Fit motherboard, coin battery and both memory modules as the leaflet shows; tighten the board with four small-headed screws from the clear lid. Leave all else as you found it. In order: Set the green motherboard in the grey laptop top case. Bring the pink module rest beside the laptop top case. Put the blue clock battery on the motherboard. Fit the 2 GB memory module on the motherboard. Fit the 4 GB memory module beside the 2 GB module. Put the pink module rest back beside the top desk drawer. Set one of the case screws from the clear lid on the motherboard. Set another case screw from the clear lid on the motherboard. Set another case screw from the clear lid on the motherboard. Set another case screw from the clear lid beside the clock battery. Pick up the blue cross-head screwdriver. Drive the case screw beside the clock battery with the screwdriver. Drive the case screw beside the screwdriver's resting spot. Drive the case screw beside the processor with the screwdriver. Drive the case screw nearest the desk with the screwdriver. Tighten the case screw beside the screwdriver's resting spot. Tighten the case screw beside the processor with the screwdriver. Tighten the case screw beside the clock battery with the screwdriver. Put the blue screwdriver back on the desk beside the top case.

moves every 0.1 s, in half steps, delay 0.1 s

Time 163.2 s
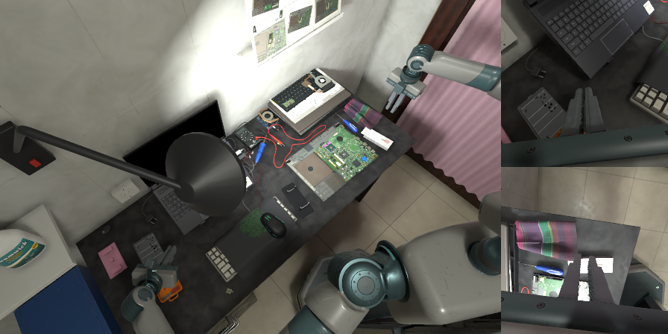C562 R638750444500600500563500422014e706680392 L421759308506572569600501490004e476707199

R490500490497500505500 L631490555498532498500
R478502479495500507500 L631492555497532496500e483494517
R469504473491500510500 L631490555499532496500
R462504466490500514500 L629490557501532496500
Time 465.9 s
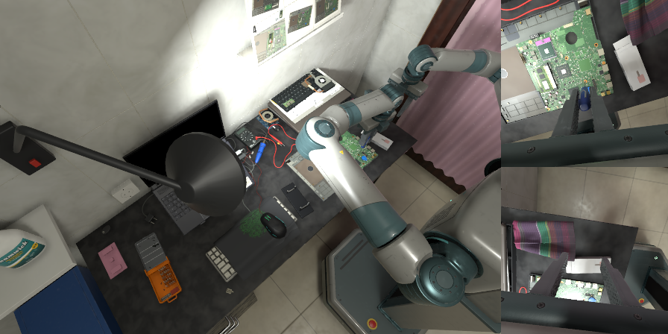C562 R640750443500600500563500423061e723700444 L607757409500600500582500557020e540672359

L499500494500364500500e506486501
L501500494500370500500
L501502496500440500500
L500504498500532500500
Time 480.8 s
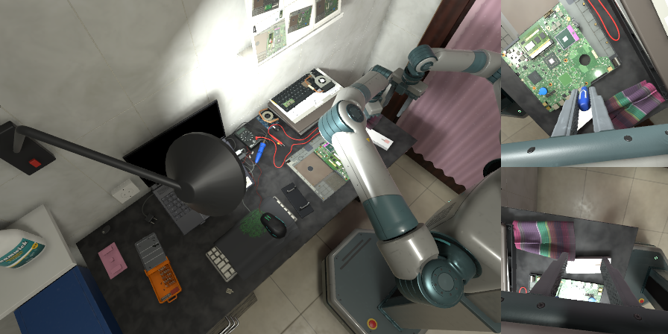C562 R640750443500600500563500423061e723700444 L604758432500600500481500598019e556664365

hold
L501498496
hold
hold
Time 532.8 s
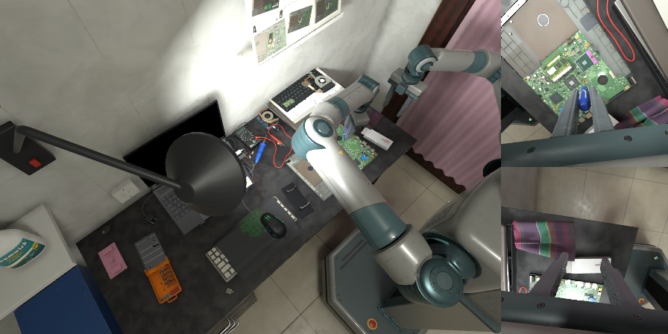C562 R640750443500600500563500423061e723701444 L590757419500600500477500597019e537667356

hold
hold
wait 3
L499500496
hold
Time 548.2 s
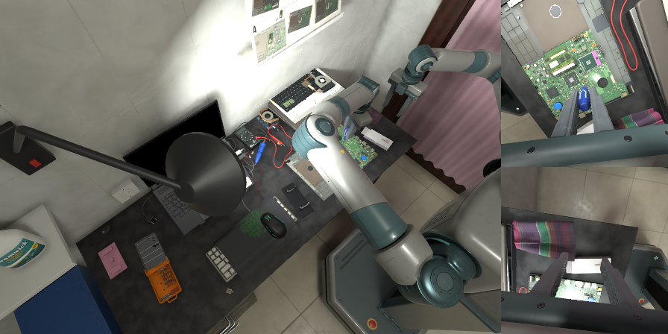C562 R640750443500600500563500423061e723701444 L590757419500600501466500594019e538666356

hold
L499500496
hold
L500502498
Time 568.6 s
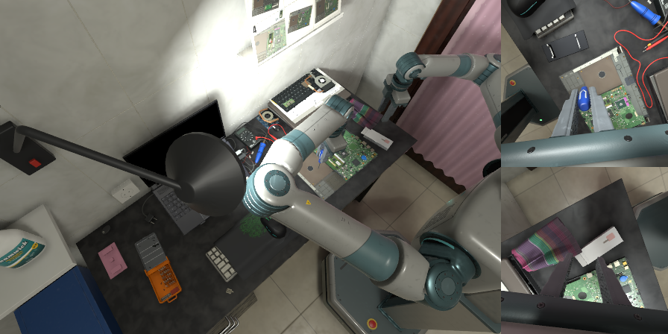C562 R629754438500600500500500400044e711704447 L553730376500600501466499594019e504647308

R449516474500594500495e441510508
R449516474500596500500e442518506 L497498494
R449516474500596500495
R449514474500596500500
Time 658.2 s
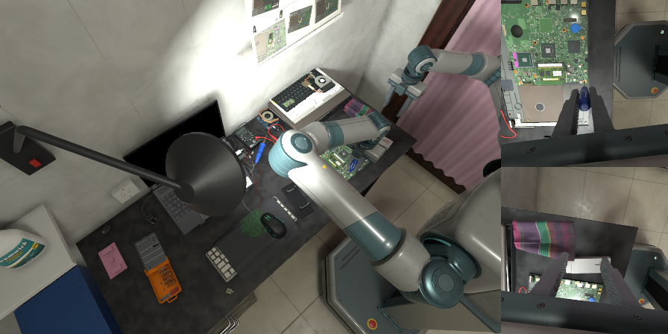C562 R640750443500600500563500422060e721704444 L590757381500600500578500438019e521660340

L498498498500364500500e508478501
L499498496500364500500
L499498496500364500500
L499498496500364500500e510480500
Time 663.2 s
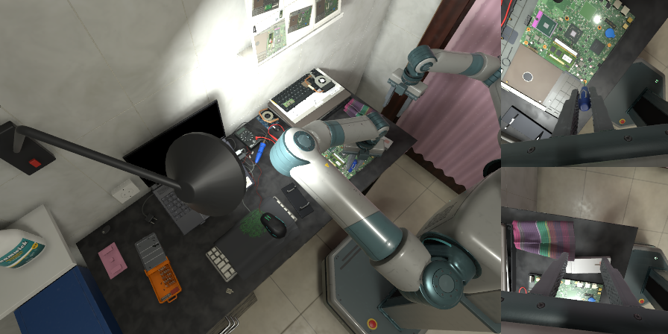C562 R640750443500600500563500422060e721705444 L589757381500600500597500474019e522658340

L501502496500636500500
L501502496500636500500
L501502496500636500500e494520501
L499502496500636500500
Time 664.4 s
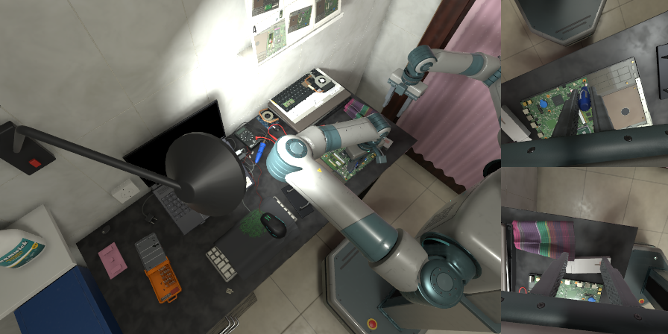C562 R640750443500600500563500422060e721705444 L589757380499600500405499468019e519665340

L497502496500636498500
L498502498500634500500e494516499
L500502498500598500500
L500502498500552500500
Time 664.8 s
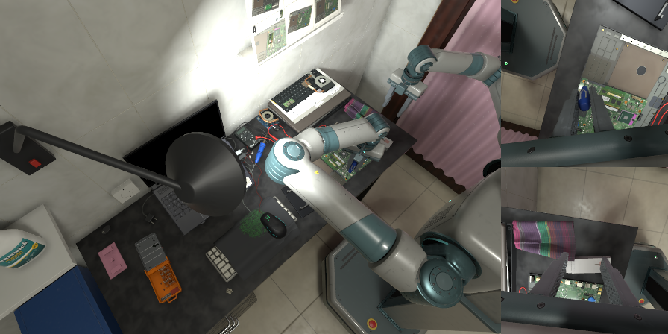C562 R639750443500600500563500422060e721705444 L589757380500600500413500549019e518668340

hold
hold
hold
L500498498
L500494498500492498500
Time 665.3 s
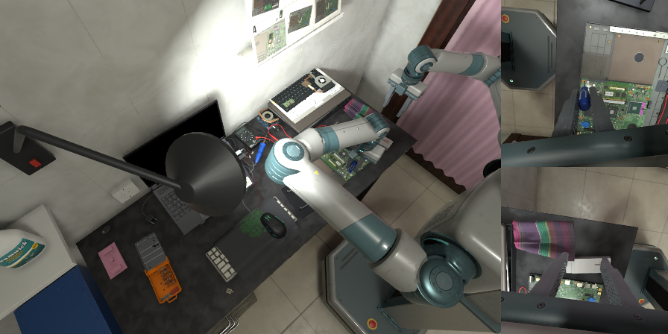C562 R640750443500600500563500422060e721704444 L589757380500600500420500560019e518668340

L502492498500454500500e502488500
L502492498500410500500e502488500
L504494497500380502500e502488502
L504498497502370500500
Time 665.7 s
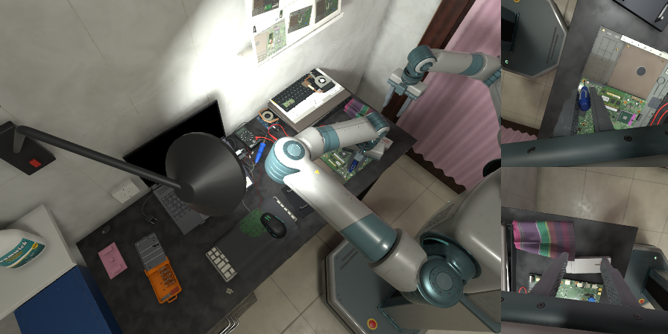C562 R640750443500600500563500422060e721704444 L589757380500600499404500530019e518667339

L502498498502370500500e504490501
L502498498500368500500
L500498500500368500500e509482503
L502498500500368502500
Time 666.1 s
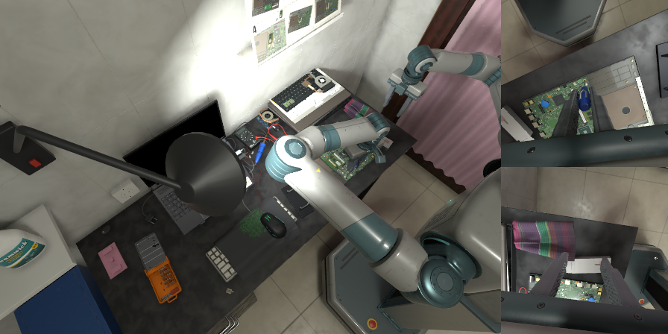C562 R639750443500600500563500422060e721704444 L589757380501600500413500450019e519665340

L502498500500368502500
L500498498500368500500
L498498498500368500500e504490501
L498498498500368500500
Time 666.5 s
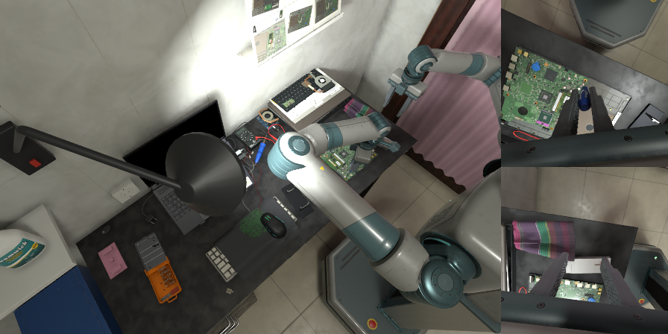C562 R640750443500600500563500422060e721705444 L590757381500600500478500403019e520662340

L500498500500368500500e509482503
L500498500500368500500
L498498500500368500500
L498498498500368500500e508482501
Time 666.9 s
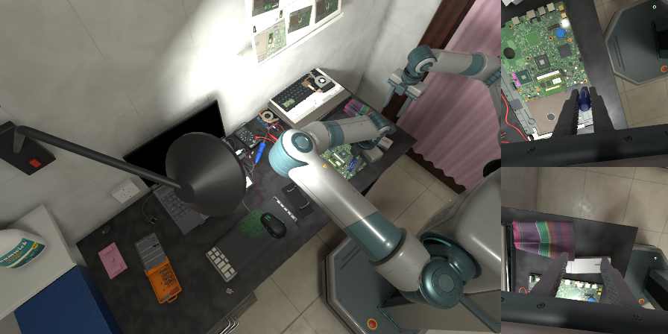C562 R640750443500600500563500422060e721704444 L589757381500600500557500418019e521659340

L498498498500368500500
L497498496500368500500
L497498496500368500500
L497498496500368500500e513478502
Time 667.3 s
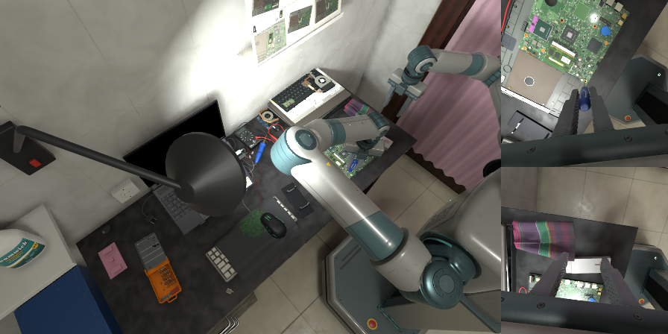C562 R640750443500600500563500422060e721705444 L589757381500600500599500486019e522656340

L499498496500368500500
L499498496500368500500
L499498494500368500500
L497498494500368500500e514478502
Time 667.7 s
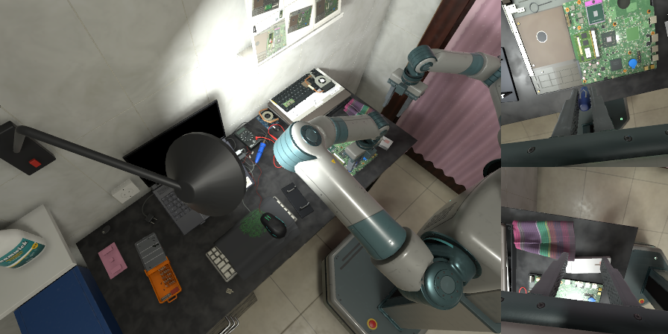C562 R640750443500600500563500422060e721704444 L589757381500600500578500563019e524652340

L499498496500368500500
L501498496500376500500
L501498496500414500500
hold
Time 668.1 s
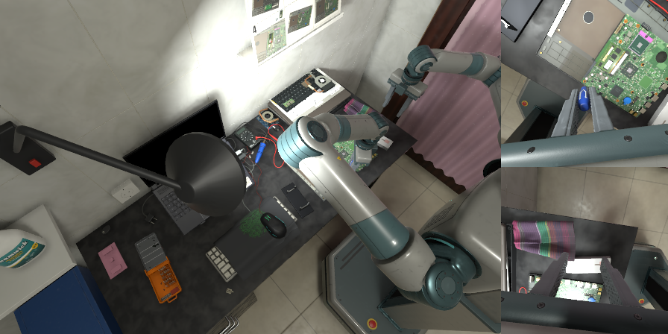C562 R640750443500600500563500422060e721704444 L589757380500600499510501600019e526647340

L499498496500488500500
hold
hold
L500500498502498502500
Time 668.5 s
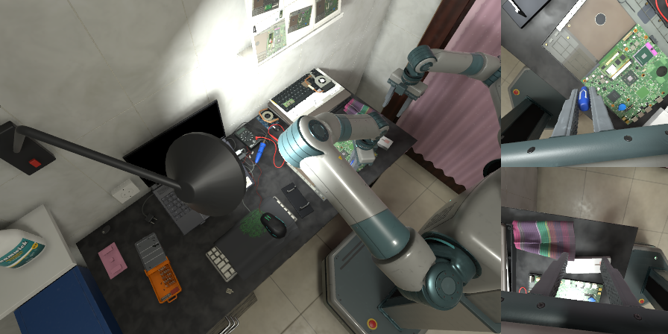C562 R639750443500600500563500422060e721704444 L589757380500600499499501600019e527646340

hold
L500502498
hold
hold
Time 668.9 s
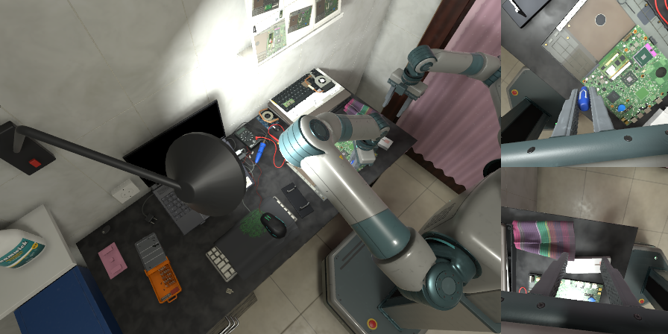C562 R640750443500600500563500422060e721704444 L589757380500600500498500600019e527646340

hold
L500502498
hold
L500502498
hold
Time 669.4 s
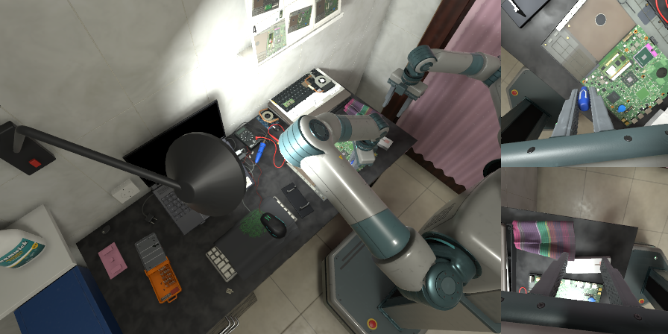C562 R640750443500600500563500422060e721704444 L589758381500600500498500600019e527647341

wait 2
L500502498
L500504498500508500500
L500504498500548500500
L500504498500592500500e490522502
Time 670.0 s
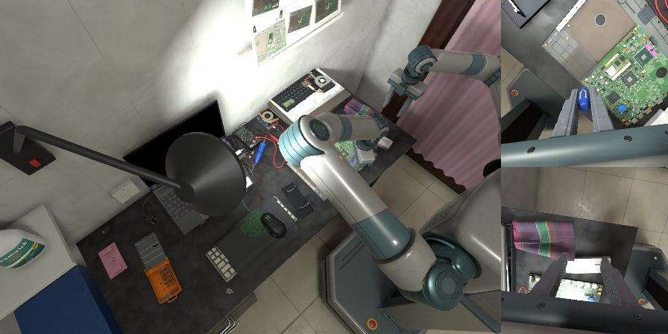C562 R640750443500600500563500422060e721704444 L589757381500600500499500600019e527647341

L500504498500622500500
L500504500500634500500
L502504500500636500500e486530502
L502504498500638500500
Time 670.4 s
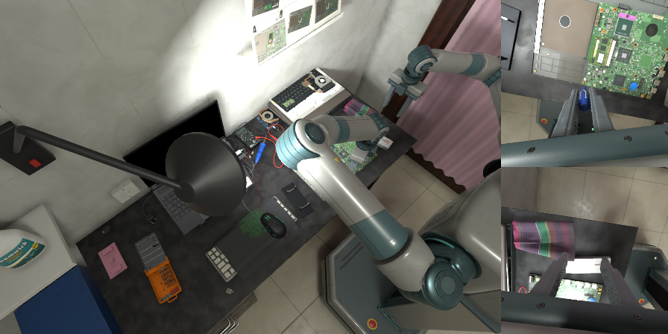C562 R640750443500600500563500422060e721705444 L589757381500600501560500580019e525650340

L504504497500638498500
L504504497500638498500e488528500
L504504497498638498500
L503504495500638498500
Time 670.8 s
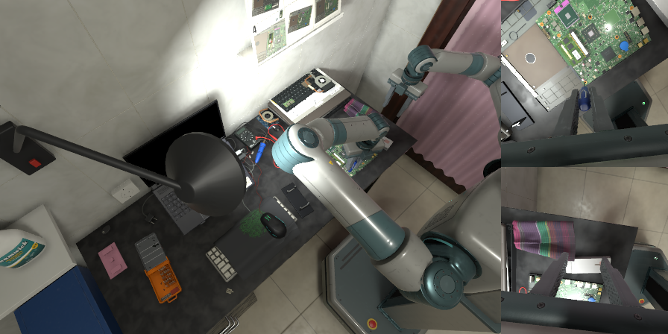C562 R640750443500600500563500422060e721704444 L589757381500600501600500507019e523654340

L503504495500636498500e492524501
L503504495500636498500
L503504495500638500500
L503504493500638500500
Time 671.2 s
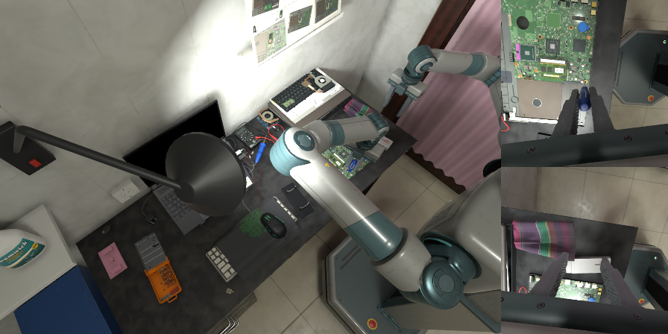C562 R640750443500600500563500422060e721704444 L589757381500600500572500430019e522658340

L501500494500636500500e494520501
L501498494498636500500
L501498494498636500500
L501498494498636500500e494520501
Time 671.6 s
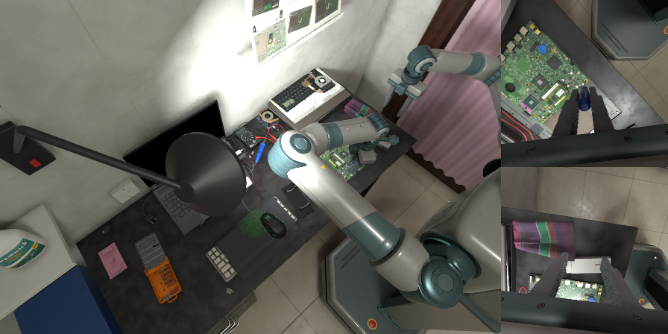C562 R639750443500600500563500422060e721704444 L589758381500600500494500400019e521661340

L501498494498636498500e494516499
L499498494498636498500
L499500494500636498500e493514497
L497500494500636498500
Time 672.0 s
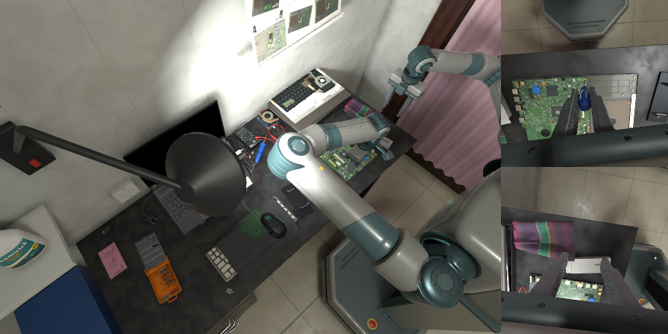C562 R640750443500600500563500422060e721704444 L590758380500600499421499439019e520664341

L497500496500636500500
L497500496500636500500e498512500
L498498498498632500500
L500498498498598500500
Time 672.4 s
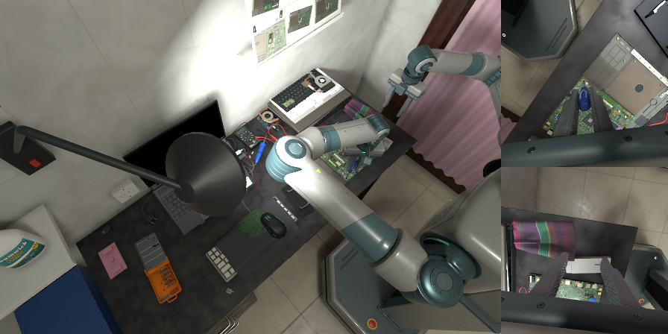C562 R639750443500600500563500422060e721704444 L589758380499600500402499519019e519666340

L500498498500552500500
hold
hold
hold
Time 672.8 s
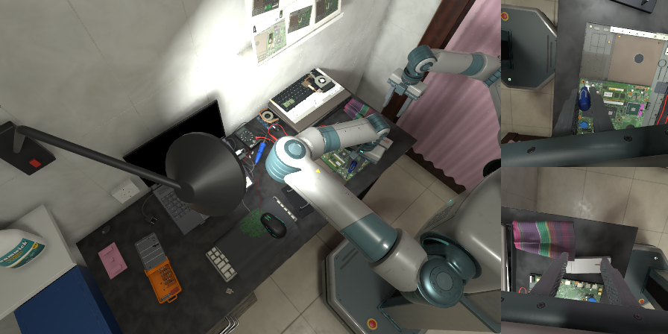C562 R640750443500600500563500422060e721704444 L589758380499600500419499559019e518667340

L501494496
L501488496
L499478496
L500470498
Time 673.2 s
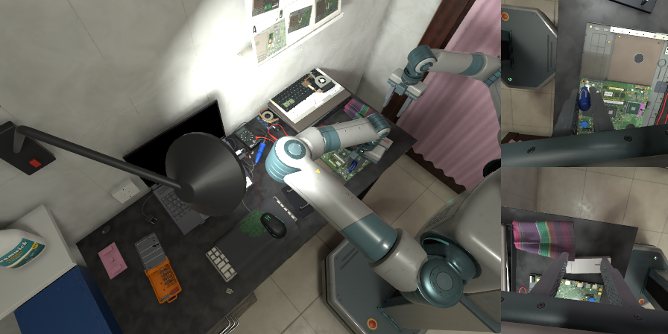C562 R640750443500600500563500422060e721704444 L589757380499600500419499559019e518666340

L500476498
L500486498
hold
hold
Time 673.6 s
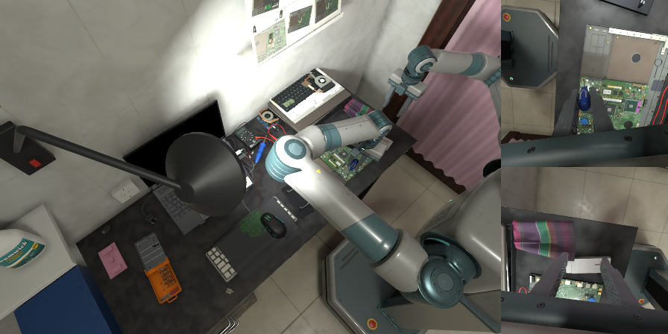C562 R640750443500600500563500422060e721704444 L589754380499600500419499558019e518664339

hold
L501502496500454500500
L505504495500406500500e505492503
L505504495500374500500
L504502497500366500500
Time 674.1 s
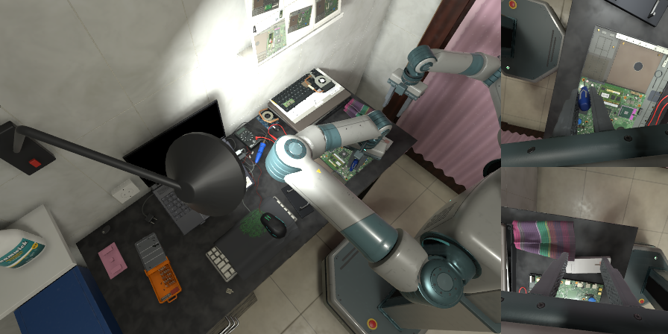C562 R639750443500600500563500422060e721704444 L589754380499600500407500537019e519664339

L502500498500364500500e504488501
L502498498500364500500
L502498500500364500500e509482503
L502498500500364500500
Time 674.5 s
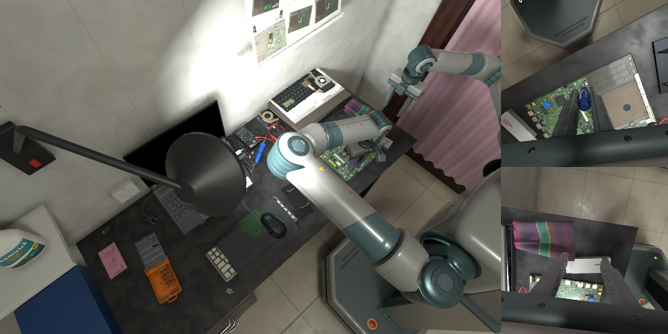C562 R639750443500600500563500422060e721704444 L590755380500600499411500455019e520661340

L500498500500364502500
L500498500500364502500e508478501
L500498500500364502500
L500498498500364500500
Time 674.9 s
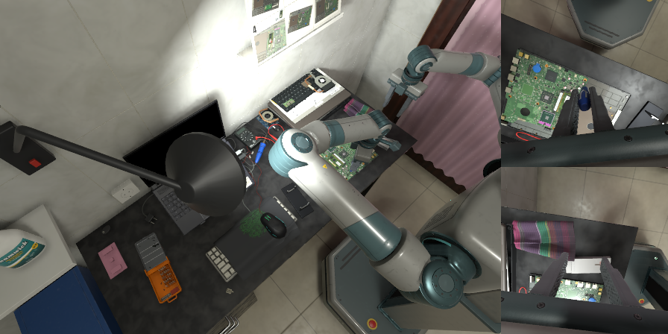C562 R639750443500600500563500422060e721704444 L590755380500600499475499403019e521658340

L500498498500364500500e506482499
L498498498500366500500
L498498498500364500500e512474500
L498498498500364500500
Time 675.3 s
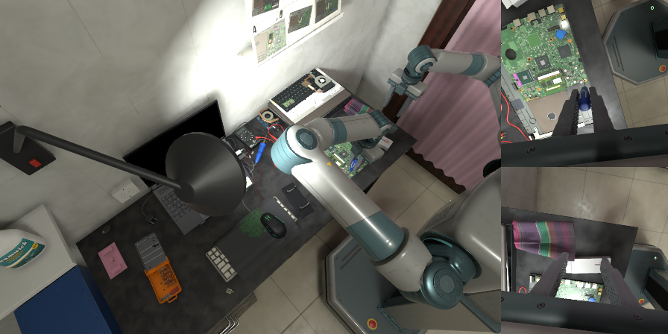C562 R639750443500600500563500422060e721704444 L590755381501600500556499417019e523654340

L498498498500364500500
L497498496500364500500e514472500
L498498498500364502500
L497498496500364502500
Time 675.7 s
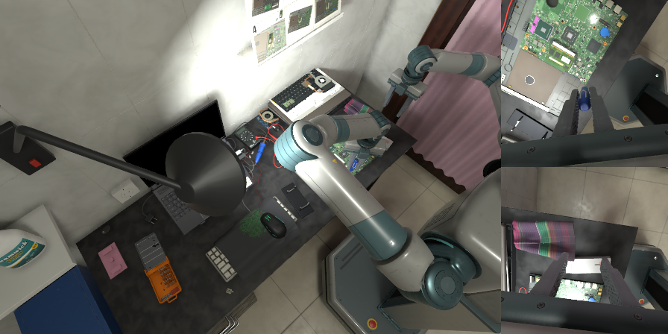C562 R640750443500600500563500422060e721705444 L589755381501600500599499487019e525649340

L499498496500364500500
L497498494502364500500e518470499
L497496496502364500500
L499498494500364500500e529464503
